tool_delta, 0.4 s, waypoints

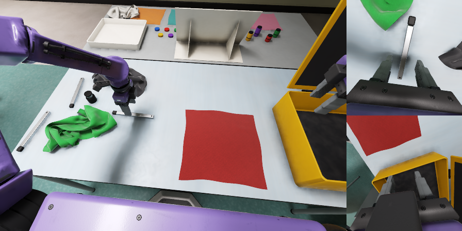R 424 352 273, 1 100 0, 25 0 97, 50. L -189 542 392, 0 100 0, 12 0 99, 55. Base. Head 6 57. Camera 614, 0 84 54, 100 0 0

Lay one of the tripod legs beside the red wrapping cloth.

R500500500 L500500542500500500488 B500500500 E499499
